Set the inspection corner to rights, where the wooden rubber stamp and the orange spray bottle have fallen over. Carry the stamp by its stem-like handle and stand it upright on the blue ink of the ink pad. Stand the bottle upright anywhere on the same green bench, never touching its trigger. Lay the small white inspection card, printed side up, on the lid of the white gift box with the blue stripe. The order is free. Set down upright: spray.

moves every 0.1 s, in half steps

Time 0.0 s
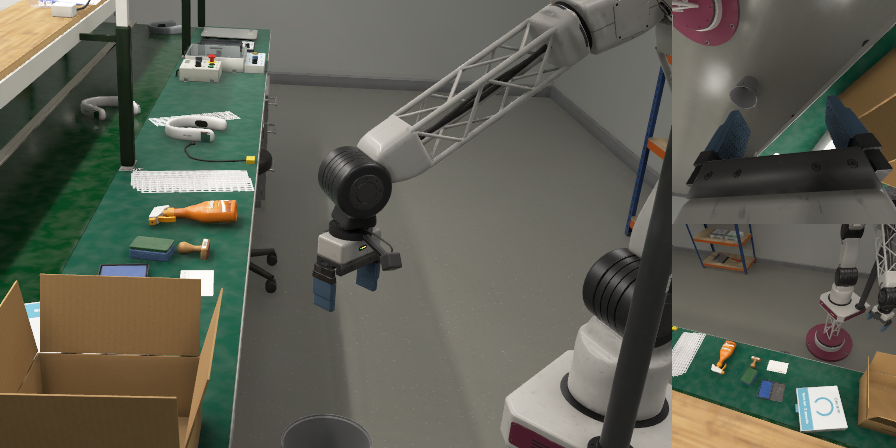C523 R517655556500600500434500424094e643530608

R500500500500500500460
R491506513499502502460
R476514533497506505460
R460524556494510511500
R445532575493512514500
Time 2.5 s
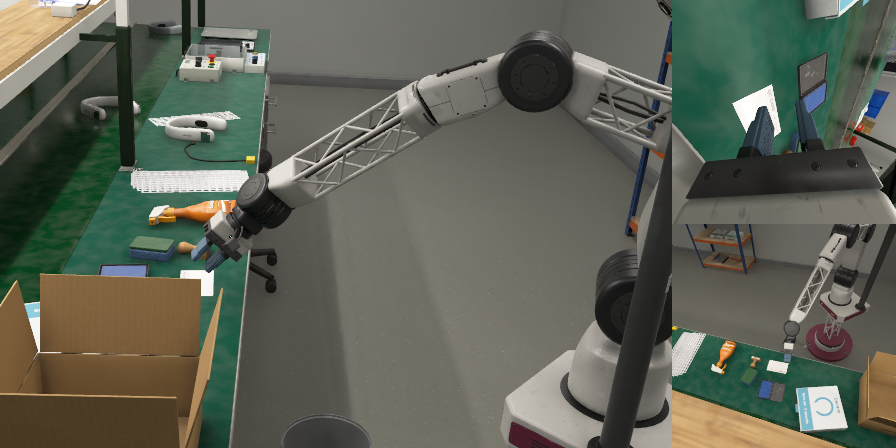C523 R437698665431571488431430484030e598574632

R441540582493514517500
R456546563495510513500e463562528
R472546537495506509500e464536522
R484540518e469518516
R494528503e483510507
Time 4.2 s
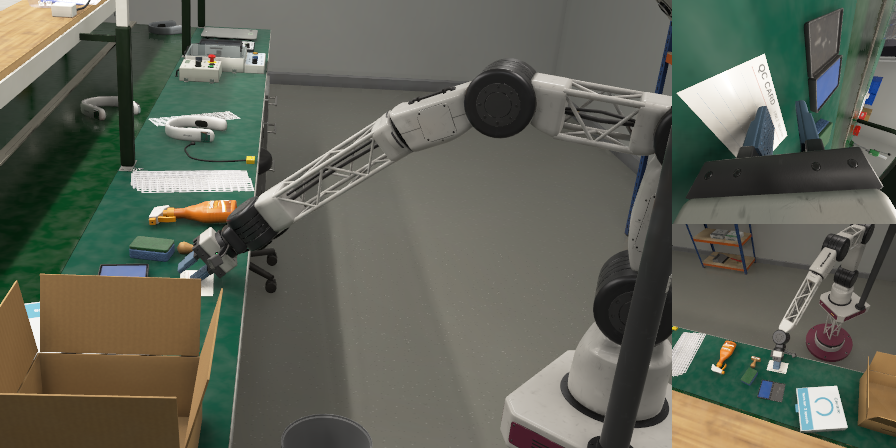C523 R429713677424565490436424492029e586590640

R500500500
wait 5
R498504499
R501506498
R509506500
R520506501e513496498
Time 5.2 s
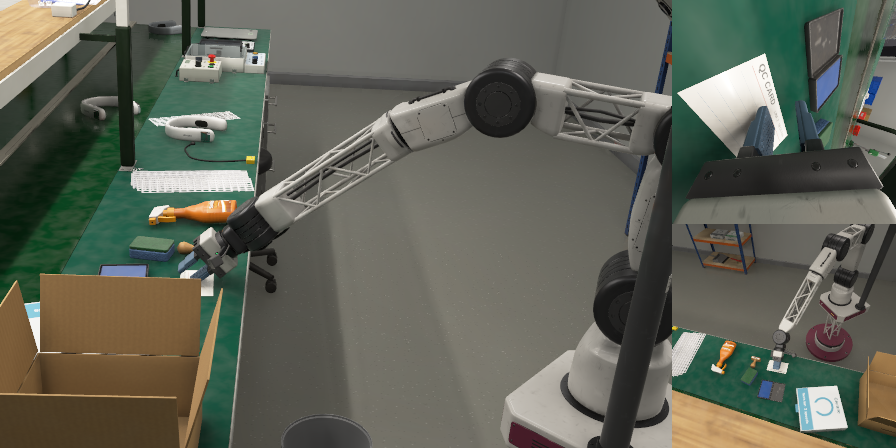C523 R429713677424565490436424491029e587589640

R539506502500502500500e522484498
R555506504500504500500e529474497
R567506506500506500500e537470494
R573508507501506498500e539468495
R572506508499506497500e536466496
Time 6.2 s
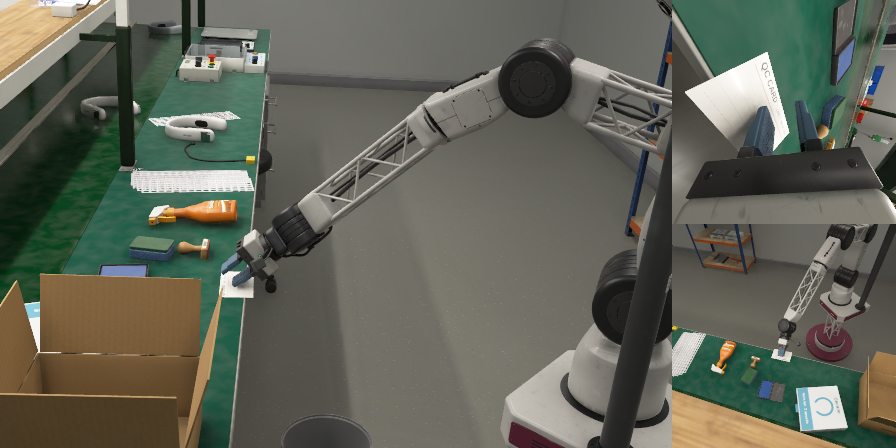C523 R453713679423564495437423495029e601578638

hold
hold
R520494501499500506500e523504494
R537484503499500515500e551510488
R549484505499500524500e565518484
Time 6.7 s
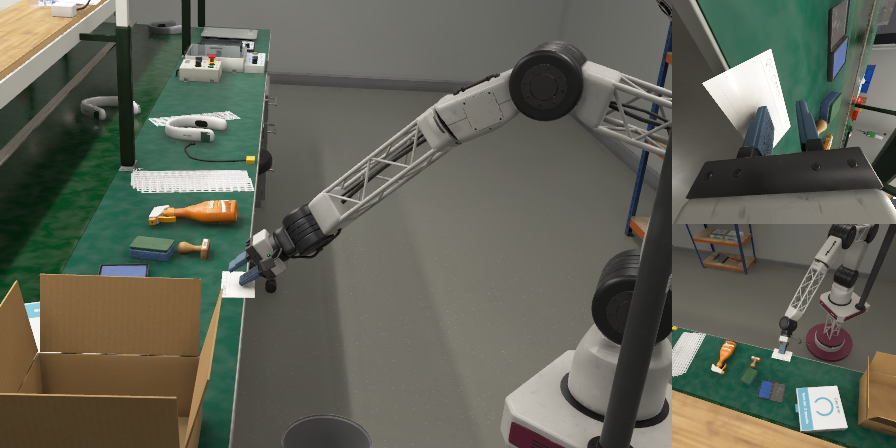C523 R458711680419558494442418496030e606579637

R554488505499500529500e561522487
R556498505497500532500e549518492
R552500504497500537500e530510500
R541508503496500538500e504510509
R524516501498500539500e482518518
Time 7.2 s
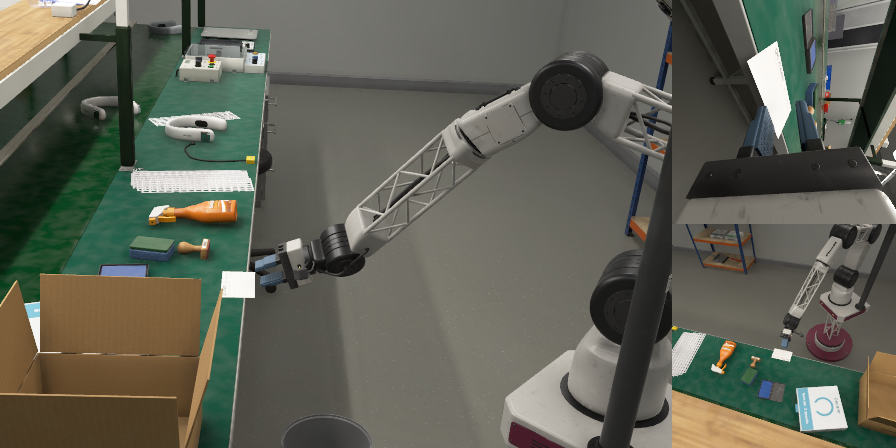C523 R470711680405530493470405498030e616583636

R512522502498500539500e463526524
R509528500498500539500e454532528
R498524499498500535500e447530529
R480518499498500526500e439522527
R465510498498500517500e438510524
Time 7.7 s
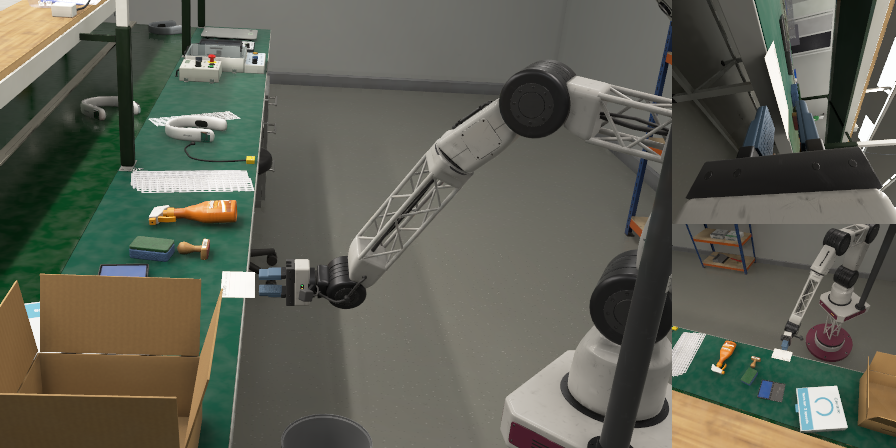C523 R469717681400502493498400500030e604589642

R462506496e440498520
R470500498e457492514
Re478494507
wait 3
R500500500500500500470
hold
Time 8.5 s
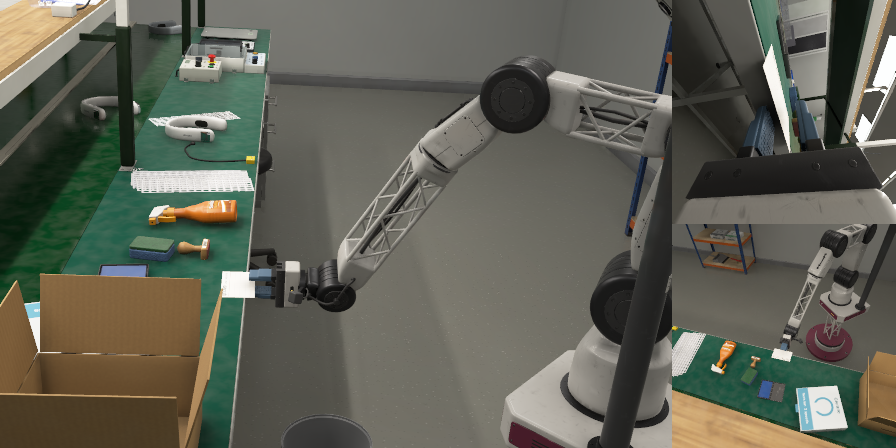C523 R465717680400500493500400500030e595589645

hold
hold
hold
hold
R500486500e496484503
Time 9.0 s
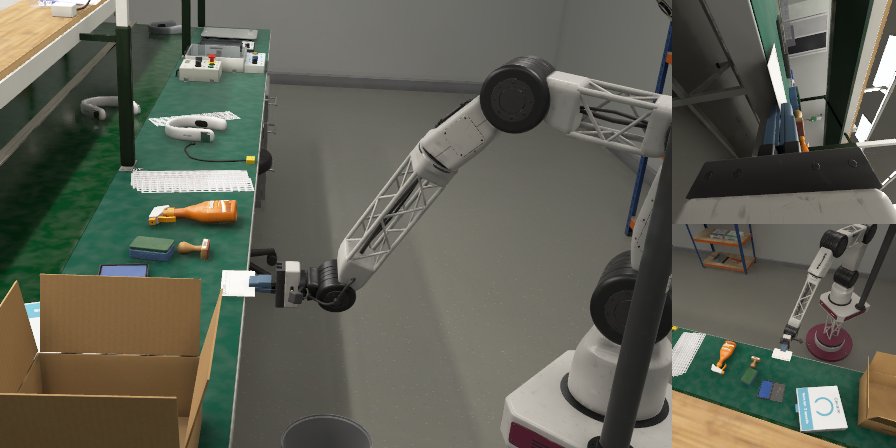C523 R465717680400500493500400500000e595589645

R498462499e495458502
R494434495501498498500e509444491
R484416483
R468416465503496495500e536454465
R453434444503492490500e524466463
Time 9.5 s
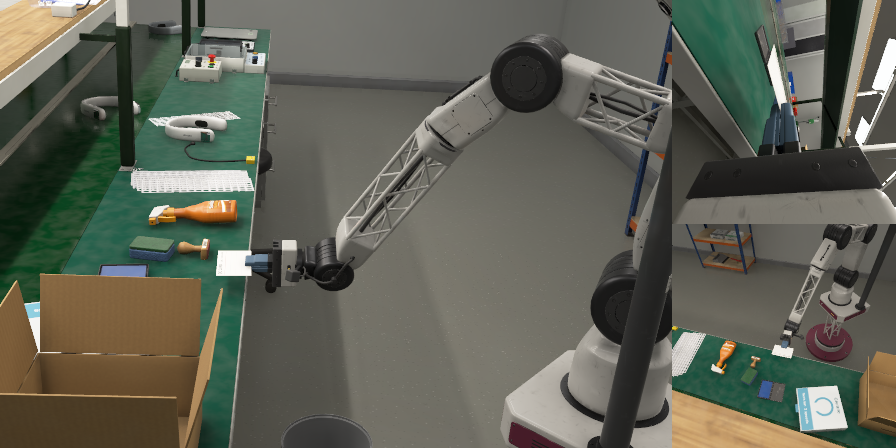C523 R461701676400502491498400499000e599577641

R439454430503490486500e503476468
R431472421504490484500
R430482418504490484500
R430486418504488484500
R429486420503488486500
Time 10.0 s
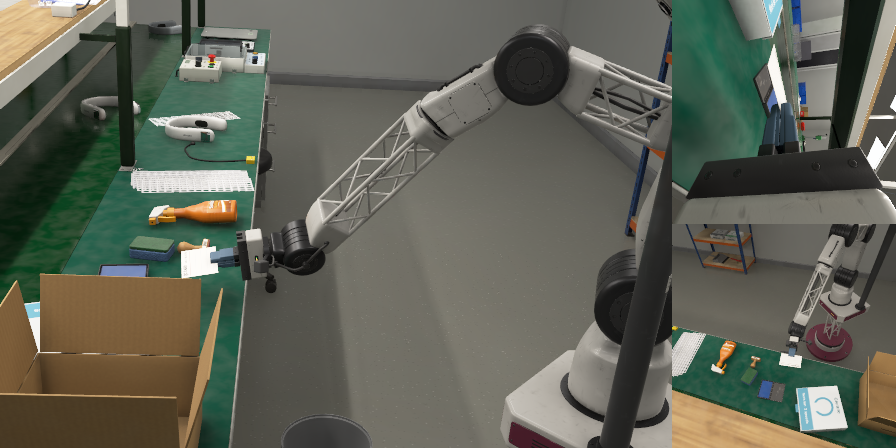C523 R444693657403516483485401495000e596572634

R430488418504490484500
R430486418504490484500
R428484417506488485500
R430486418504488484500
R430484418504490484500
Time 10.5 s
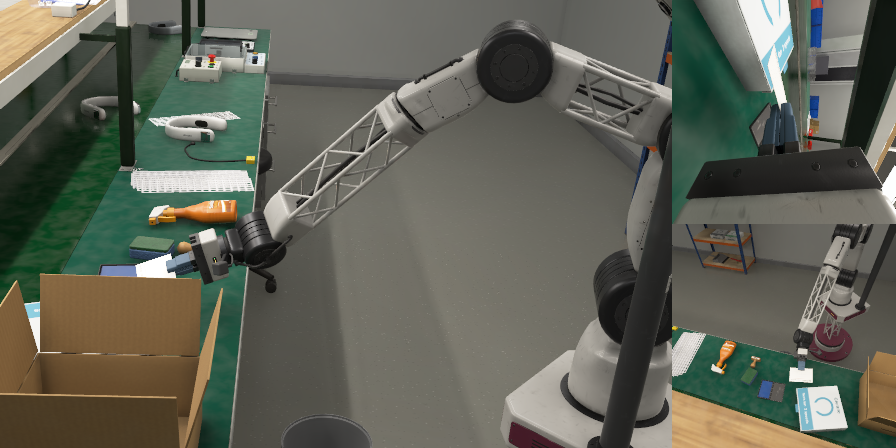C523 R425689635408530474472405490000e585569628

R430484418503490486500
R432486419503488486500
R431486421504488484500
R430486418506488485500
R434492423505490487500
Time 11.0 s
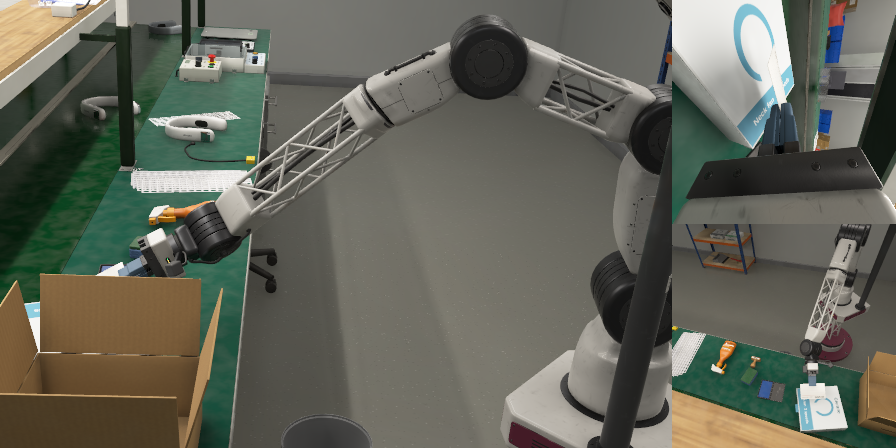C523 R407686614416543467460410483000e571567621

R441500431502492488500
R455516447501494489500
R472532467501496494500
R488542485502496496500
R496540495
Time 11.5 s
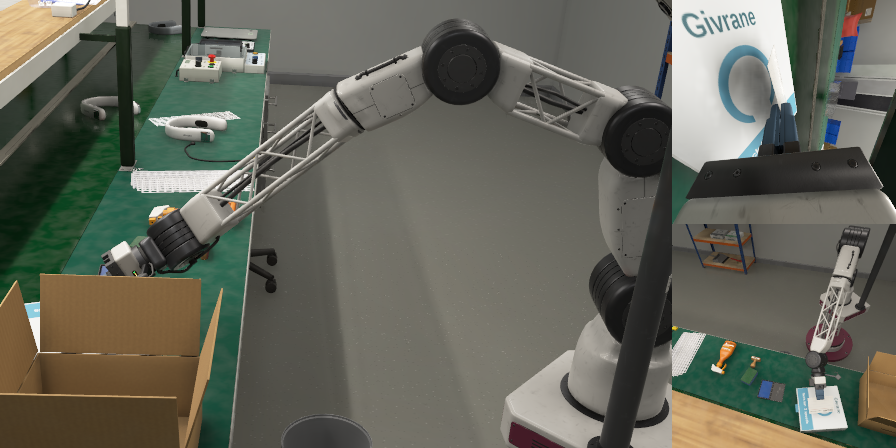C523 R396691602421550464454413479000e559570617

R498530499500500500500
R500514500
hold
R500498500
hold
R500500500500500500524
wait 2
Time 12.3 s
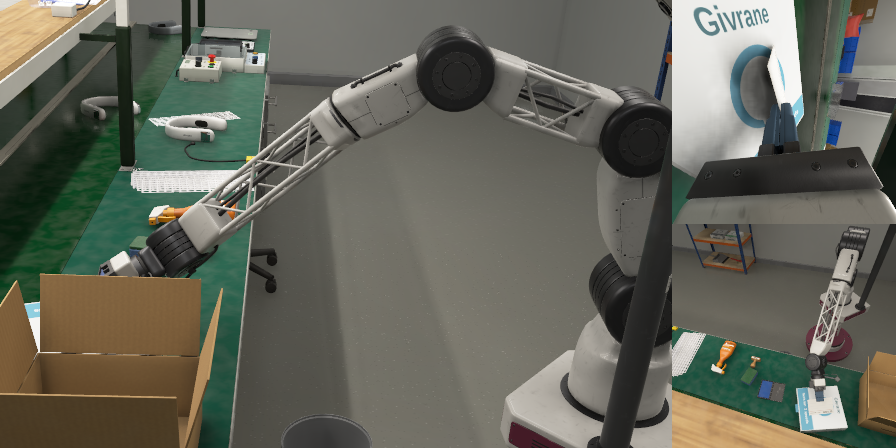C523 R396695602421550464454413479000e558572617

hold
hold
hold
hold
hold
R504500502
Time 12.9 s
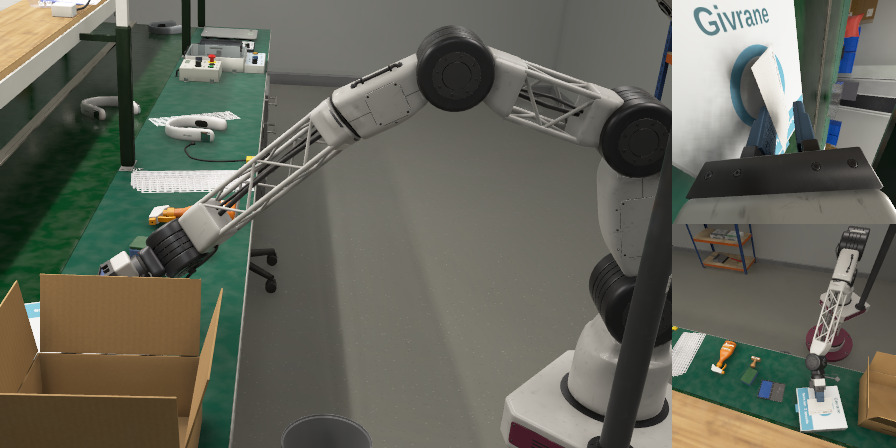C523 R396695602421550464454413479024e558572617

R519500507
R536496517
R542480520
R537466524497500496540
R526466550484500487540
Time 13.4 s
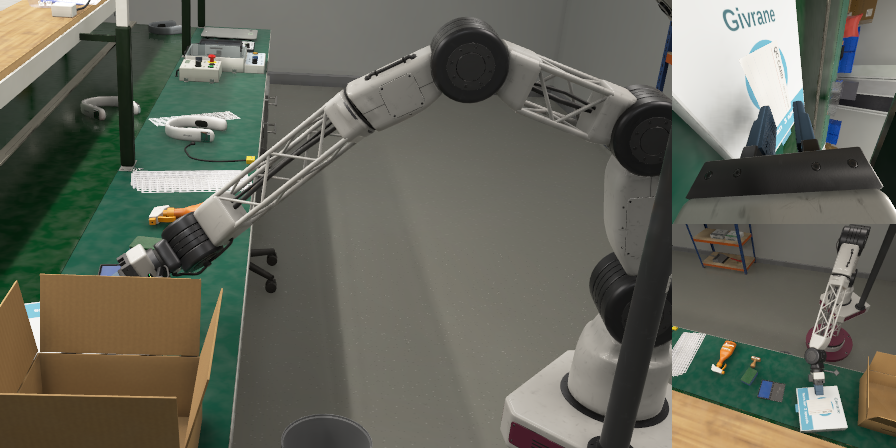C523 R404691606422550463454414480024e565567619

R522482579471500474540
R520496601461502462540
R518504609460504456539
R515512609461508453500
R515514605468510449500
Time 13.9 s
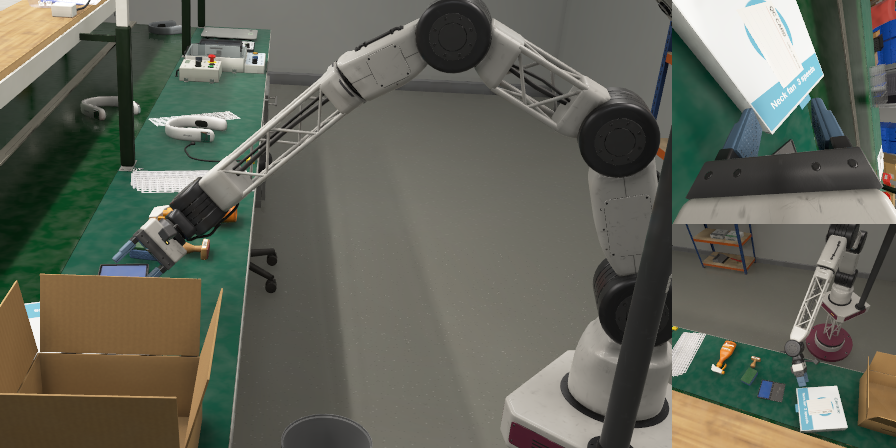C523 R409689630438559448429430507066e558559634

R515512600476514447500
R517512597482516443500
R514510593488520444500
R514512591493522444500
R513510588497526444500
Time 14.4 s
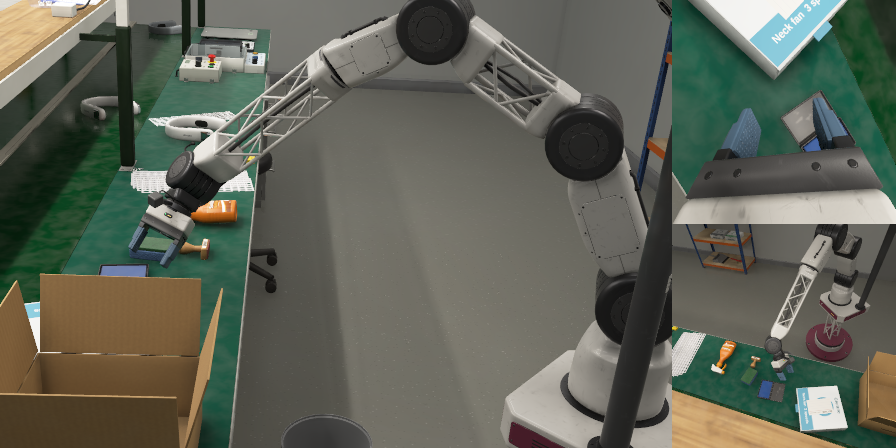C523 R413692656462575446408474528066e551559647

R515510584501528446500
R514510582506532449500
R514510577512534450500
R512508576516534452500
R510506575517536455500
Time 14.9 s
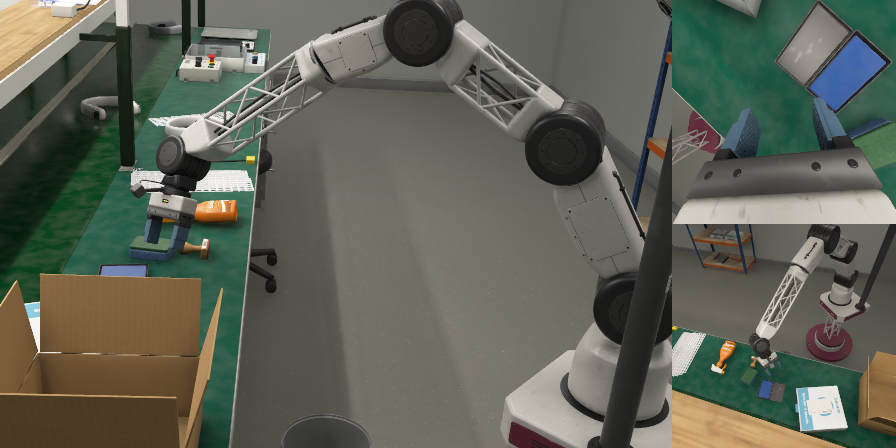C523 R417695677487590459417512554066e546562654

R511508574520538458500
R510508571523540460500
R511506569526542464500
R510506566527542465500
R510506566530542468500
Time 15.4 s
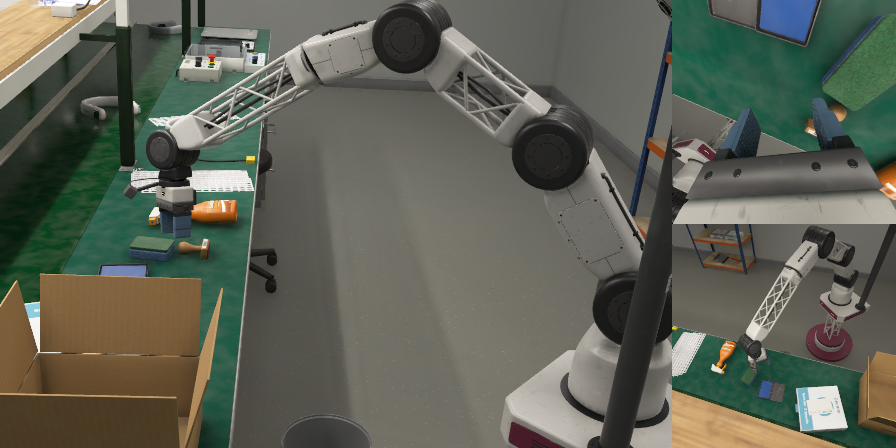C523 R420696696508597478449523583066e542567659

R510508564534542470500
R510502564533542472500
R510508559530540473500
R510518550528534476500
R507530538524526481500
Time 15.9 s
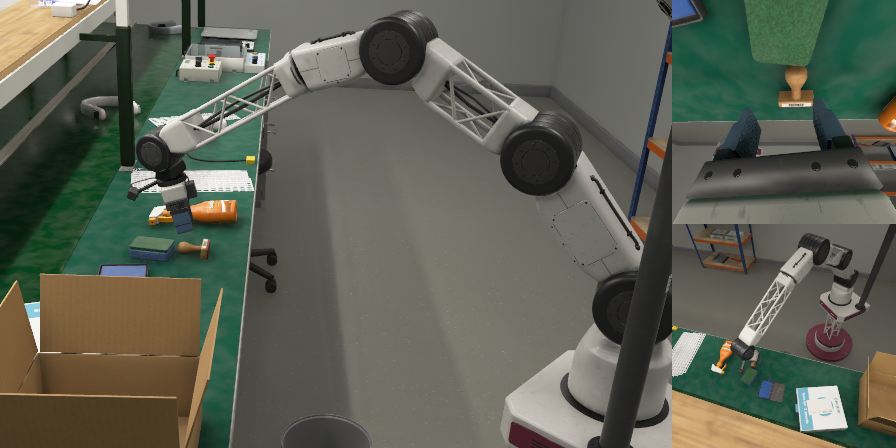C523 R423698712529596498486506599066e536575663

R504536522513516489500
R502536510505508494500
R499522502
R498508499
hold
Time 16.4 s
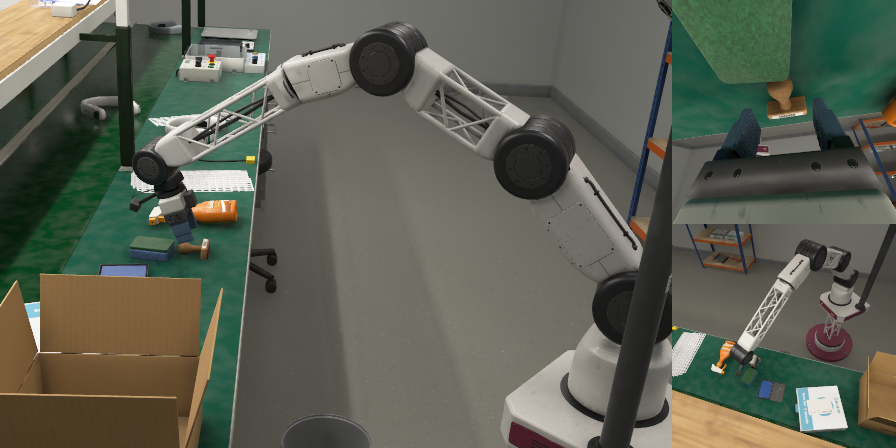C523 R424705715534594502494500600066e533580664

hold
hold
R501522498500498500500
R503544499
R503554499500498500500
R500540500
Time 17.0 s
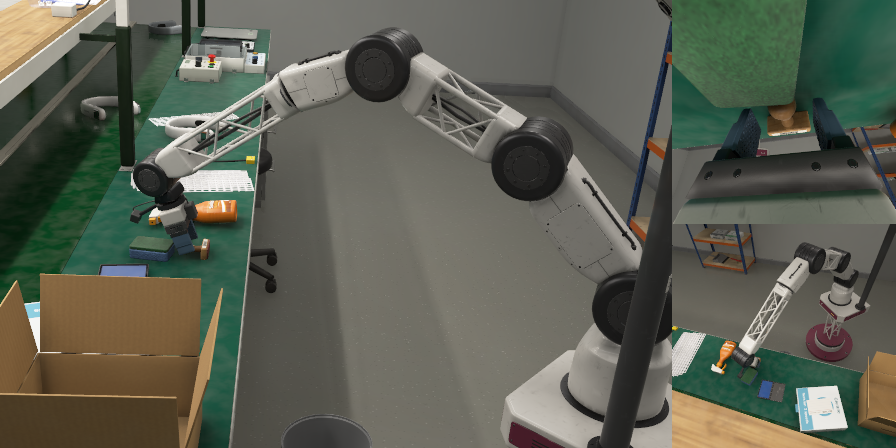C523 R424713715534594503493500600066e531583665

R500524500
hold
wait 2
R500498500500500500460
R500498500500500500460
R500500500500500500460
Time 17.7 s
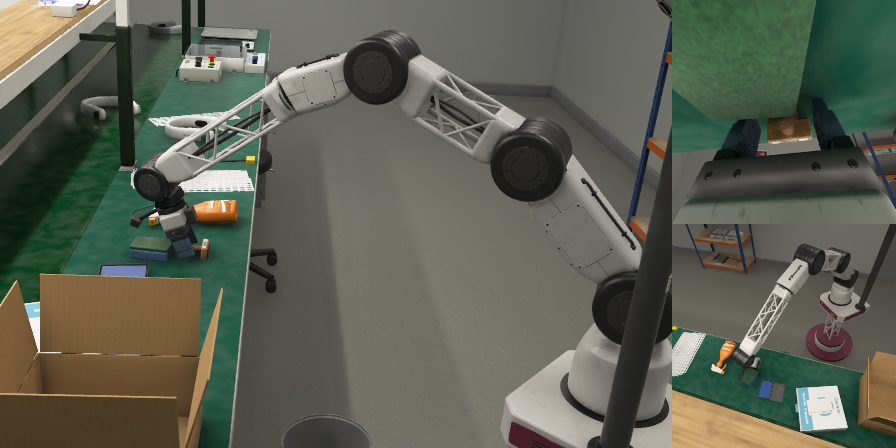C523 R424715715534594503493500600066e530584665

hold
hold
R500500500500500500460
R500500500500500500462
hold
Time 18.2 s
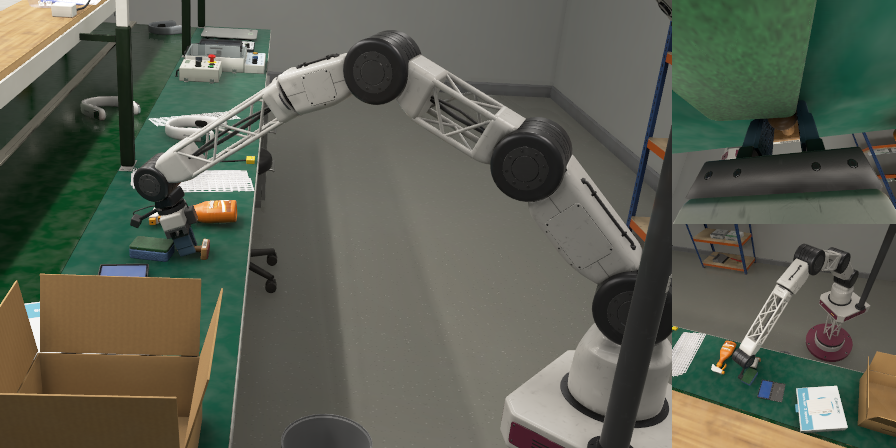C523 R424715715534594503493500600030e530584665

hold
hold
R498484499
R498456499499498502500
R494434495493494505500
R487428486485486512500
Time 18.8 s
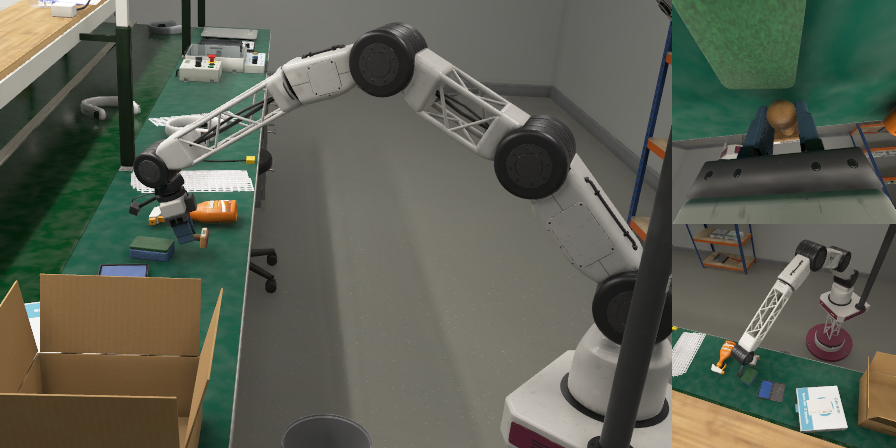C523 R423706714532595500490503599029e533580664

R478444477476476517500
R474464473470472523500
R473488470467470524500
R471494469466468525500
R472496467466468525500
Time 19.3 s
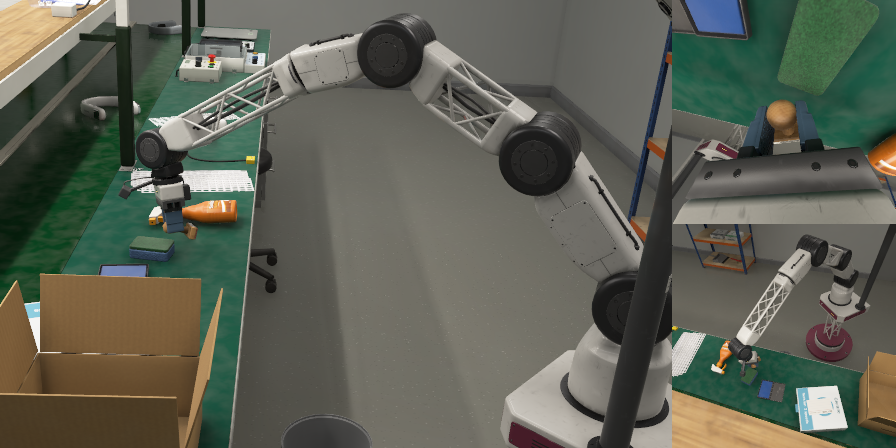C523 R416699706514597480461524589029e536575664

R472496467466468525500
R474494468466470525500
R474494468466470525500
R473494470466468525500
R474496468466468525500
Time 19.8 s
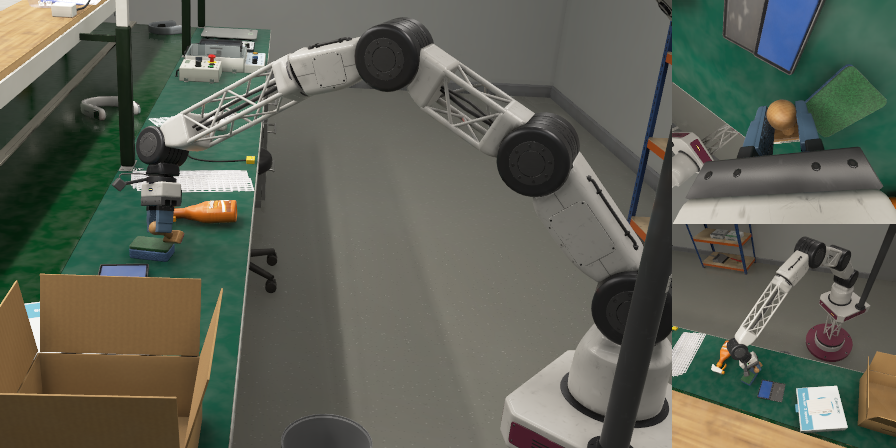C523 R409697698502589455432534565029e535578666

R474494468466468525500
R474490468466468525500
R475490469466468525500
R476494467466470525500
R476492467466470525500
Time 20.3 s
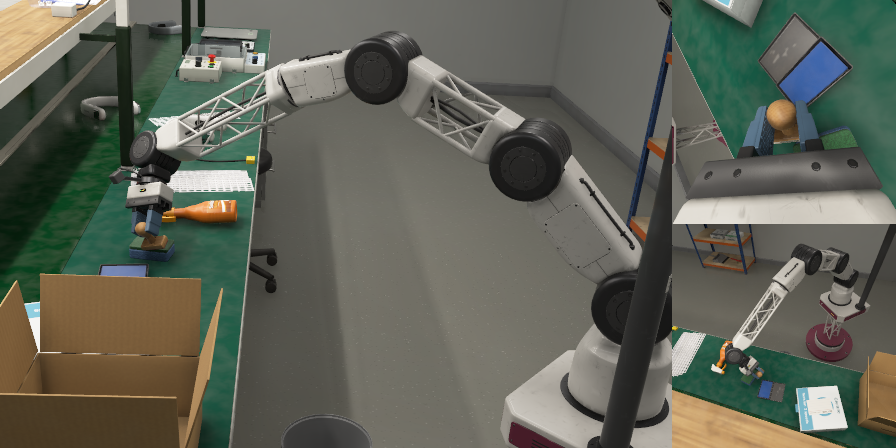C523 R402695689500572431410530532029e531585669

R478492468466468525500
R477490470466468525500
R477490470466468525500
R477490470467468524500
R479492471467470524500
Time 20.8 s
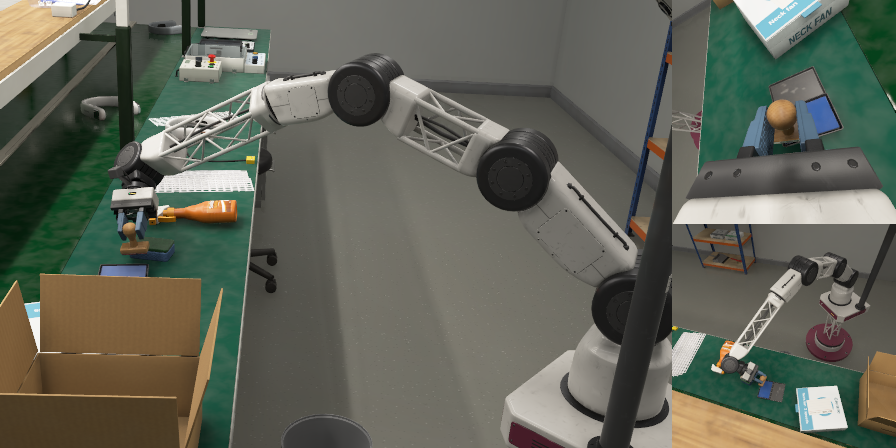C523 R397692681509550414401513497029e523598671

R482500475469472520500
R485518481476478517500
R490534488485486512500
R497540494493494505500
R499532497
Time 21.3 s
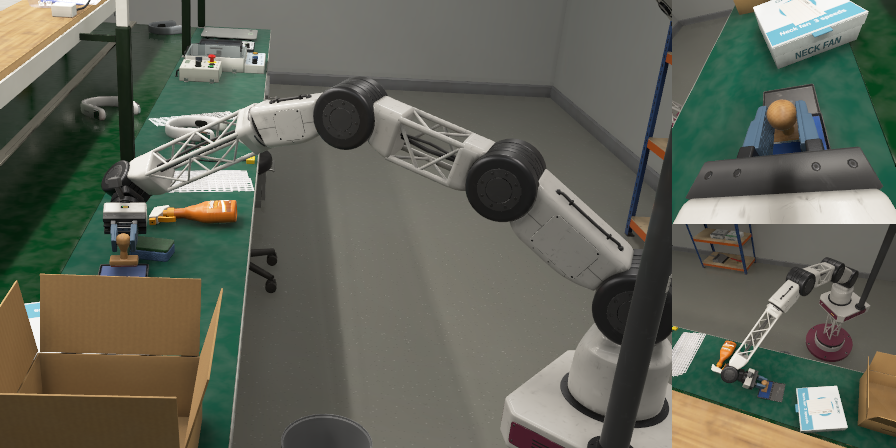C523 R394699678516538409402500482029e517610671

hold
hold
R500500500
hold
hold
R497504501
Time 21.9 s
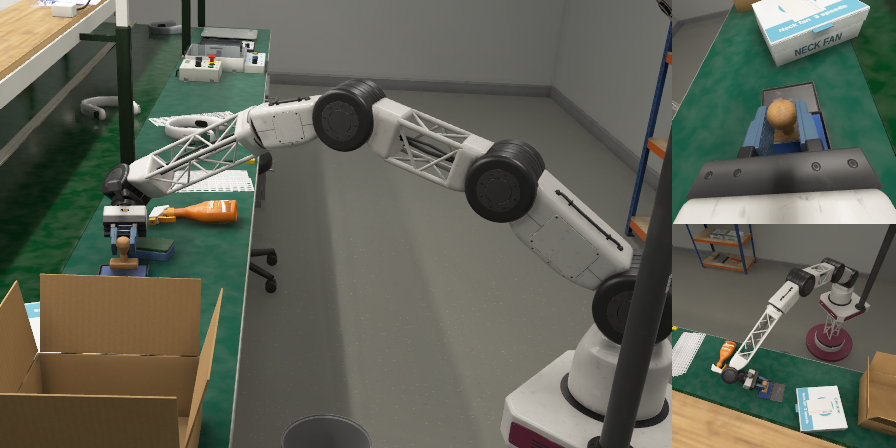C523 R394700678516538409402500483029e516611671

R497508501
R497512501
R500510500
R500512500
R500510500
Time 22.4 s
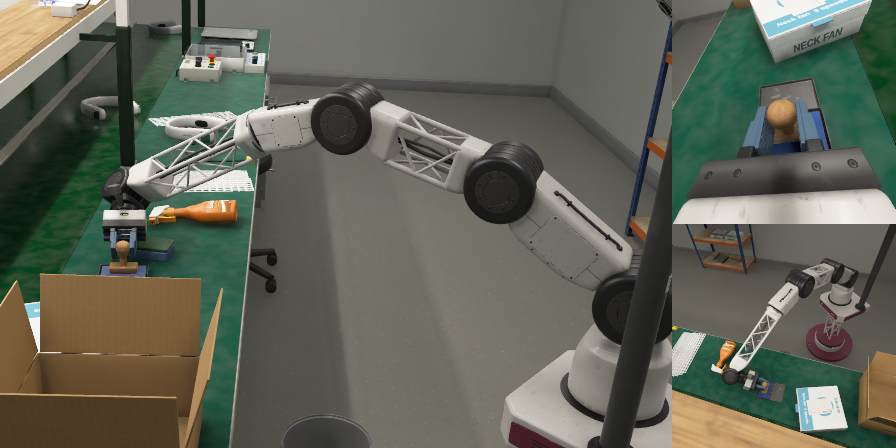C523 R393702678516538409402500482029e515613672

hold
R500500500
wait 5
R500500500500500500533
hold
hold
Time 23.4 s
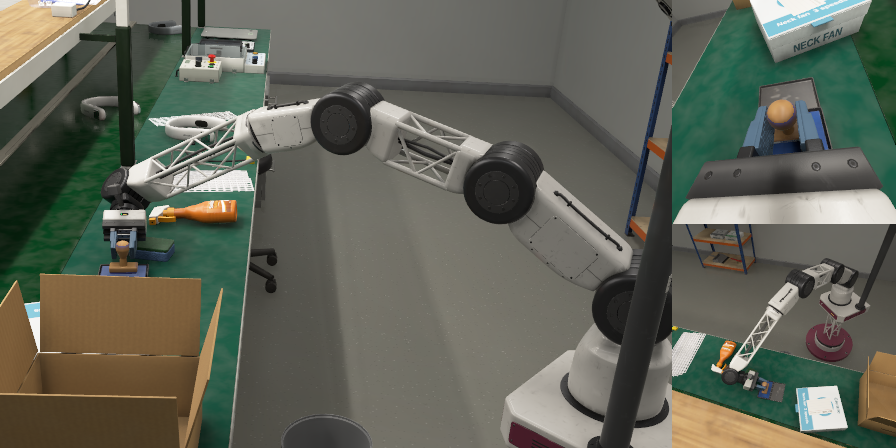C523 R393702678516538409402500483029e515613672

hold
hold
hold
hold
hold
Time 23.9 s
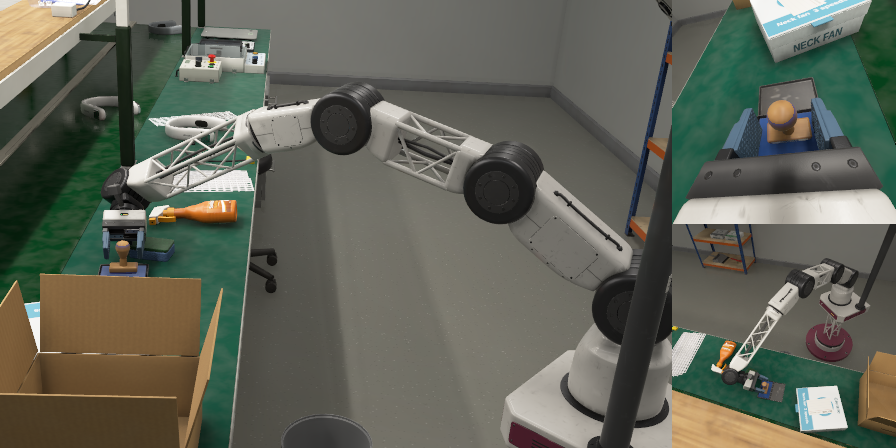C523 R393702678516538409402500483062e515613672

R499490511
R494472533
R494458560504504497532
R498454582511512492500
R506464591520522483500
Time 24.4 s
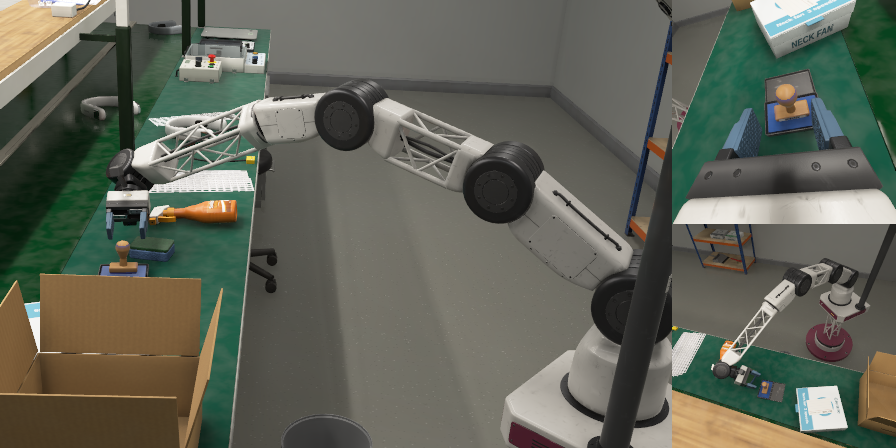C523 R393694692513542410401505488062e517613677

R518482586531532475500
R528498580535540471500
R530502577538542470500
R531504579538540470500
R531504579538540470500
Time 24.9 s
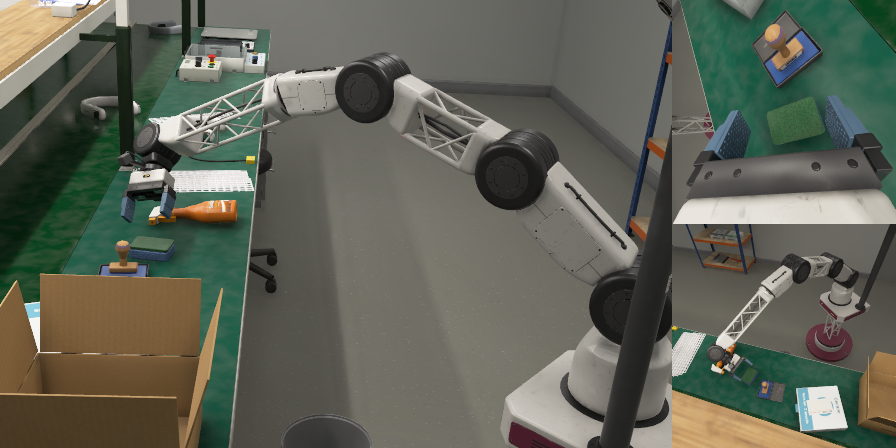C523 R400693713498567426408528528094e527599683

R531504579540540471500
R533502580540540471500
R533502580538540470500
R533502580538540470500
R534502581539540468500
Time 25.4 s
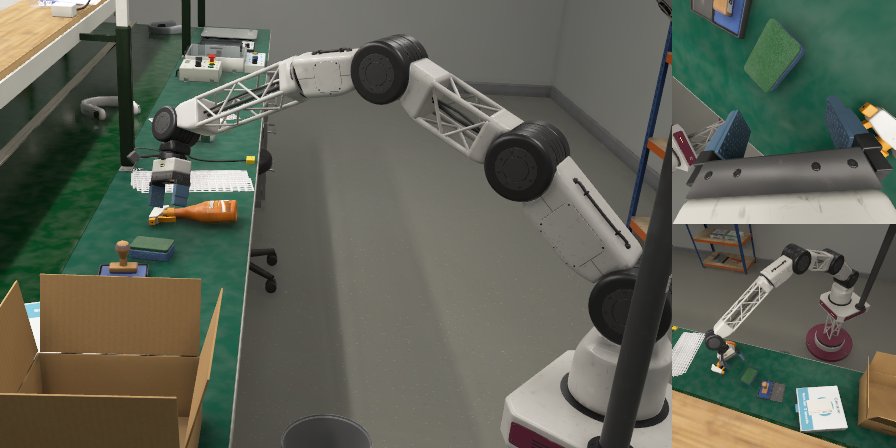C523 R408694733497589454435533568094e535589685

R536500582539540468500
R536500582540542471500
R535500579540540471500
R536498578539540468500
R536498578537540468500
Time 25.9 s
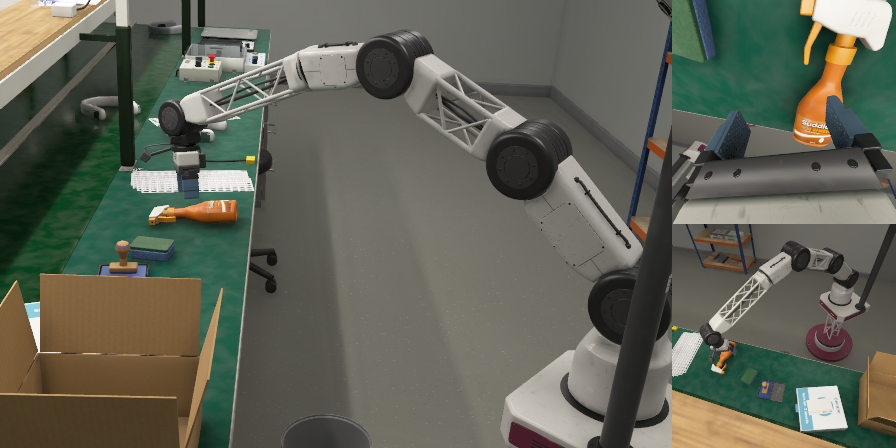C523 R418694755512598485473517595094e537587687

R535506572535538471500
R530518563531532475500
R522530545523522483500
R512540524512510490500
R503532506505504496500
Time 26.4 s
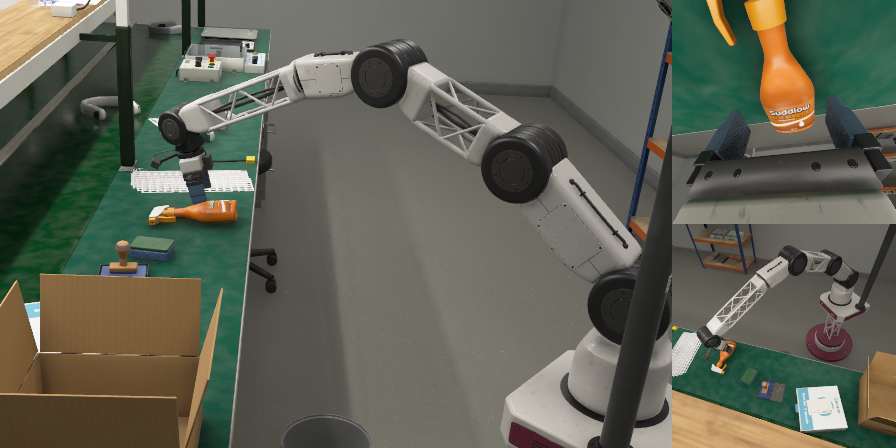C523 R424700767525597501495501600094e535593690

R502518501
hold
hold
hold
R502520501500498500500
R503542504500496500500
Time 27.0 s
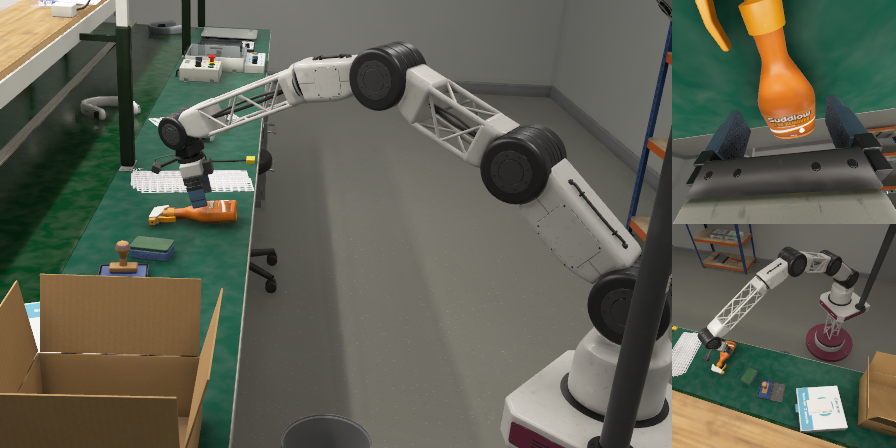C523 R424704767526597501495500600094e535594691

R504556505
R504552502
R500544500
R500534500
R500518500
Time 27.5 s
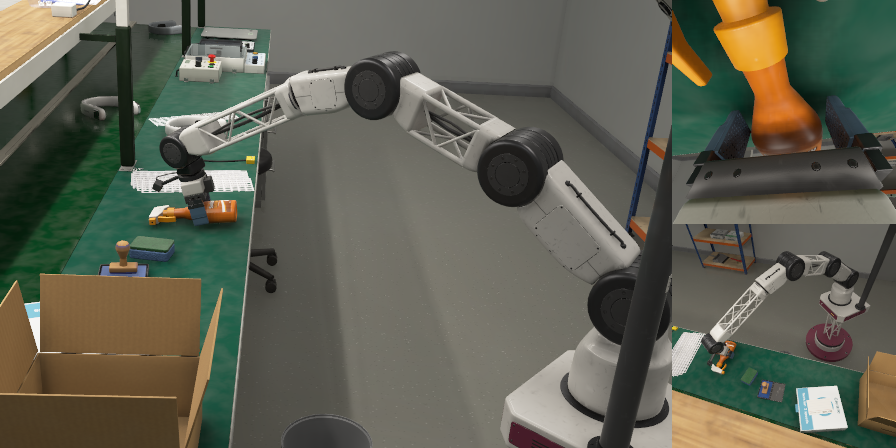C523 R425715767526597501494500600094e532600692

R500508500
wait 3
R500500500500500500460
R500500500500500500460
R500500500500500500460
hold
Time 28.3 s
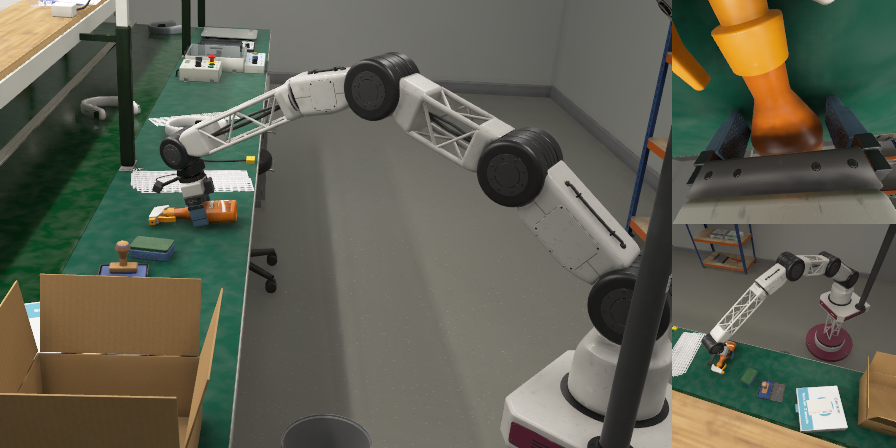C523 R425715767526597501494500600087e532600692

R500500500500500500460
R500500500500500500490
R500486500499500502490
R500460500498498504490
R497436501497498510500
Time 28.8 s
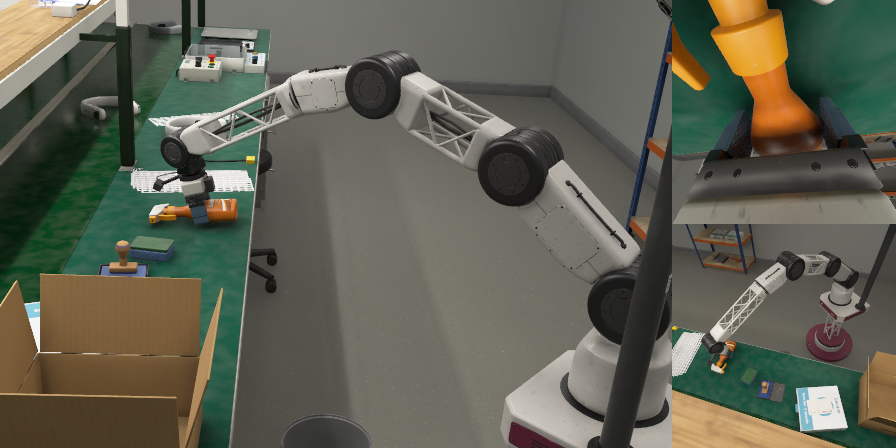C523 R425713767525597501493501600079e533599692

R493428501495496522500
R490444502492494532500
R490464502490492536500
R491480500488494536500
R491484500490494537500
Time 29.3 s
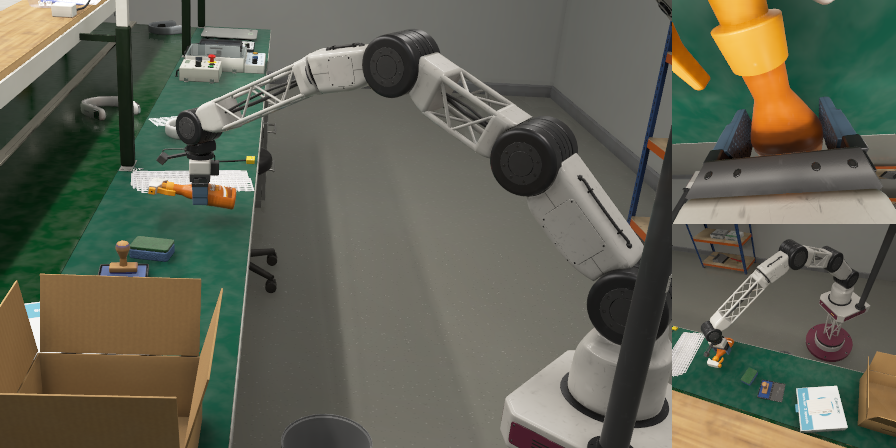C523 R422702767499600495488505599079e542587692

R493486501490494537500
R493488501490492537500
R493486501490492537500
R493484501490492537500
R493486501490494536500
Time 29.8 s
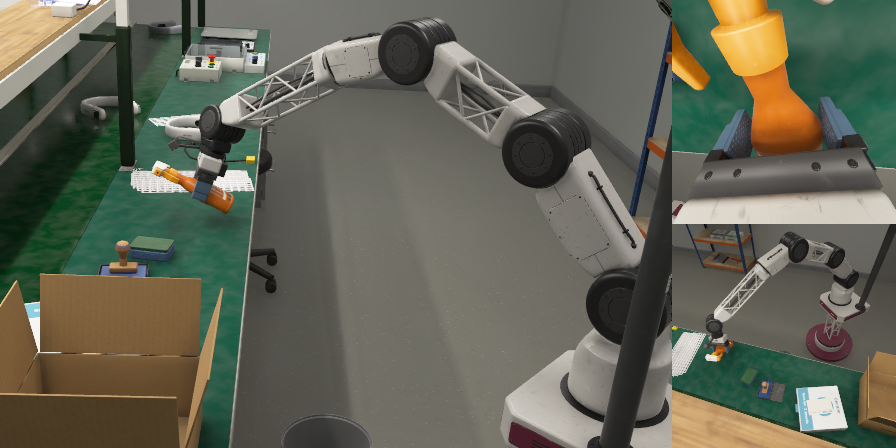C523 R420699767467593485479509597079e550580694

R491486500490494537500
R491484500490494537500
R495484502490492537500
R495484502490492537500
R494486499490492537500
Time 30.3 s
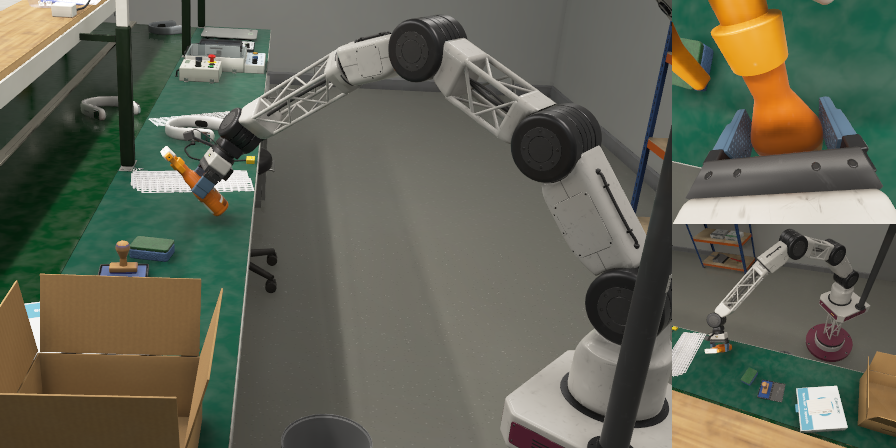C523 R418696767440576474470509595079e555580696

R493482501490494537500
R495484502490494537500
R495484502490492537500
R496482500490492537500
R496484500490492537500
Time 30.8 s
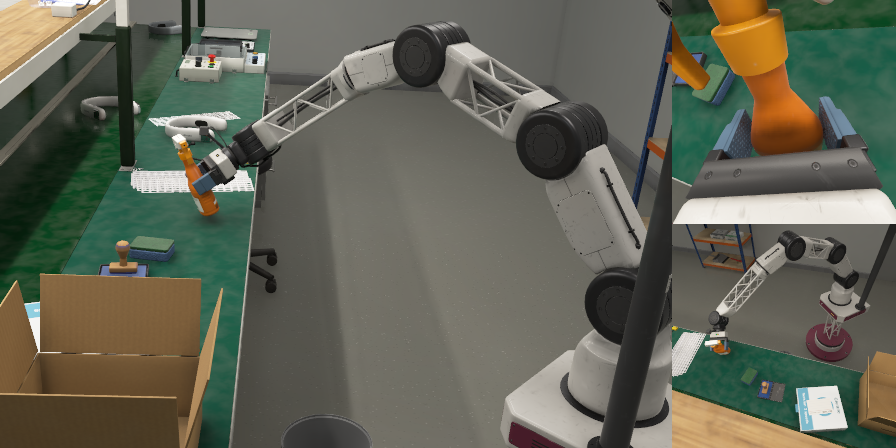C523 R417692767421549464461506592079e557584700

R497484501490492537500
R497488501489494535500
R496494503489494535500
R497510501492494528500
R500524500496496516500
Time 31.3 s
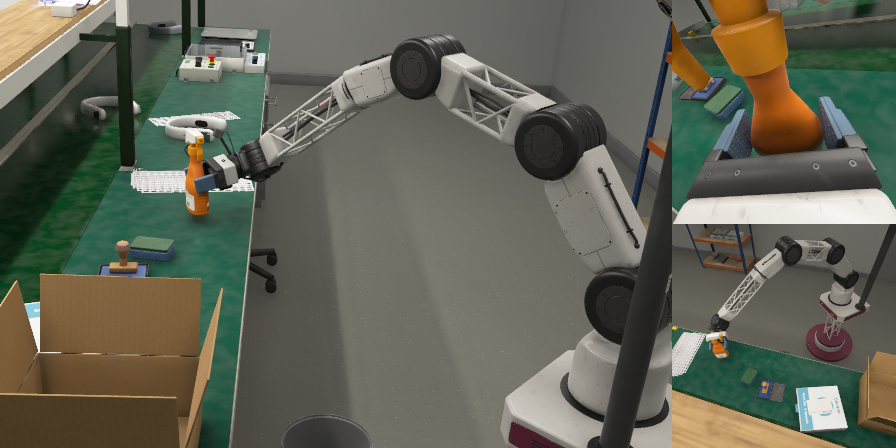C523 R416690768413520456455501589079e556592704

R500524500
R500514500499500502500
hold
hold
hold
R500502500
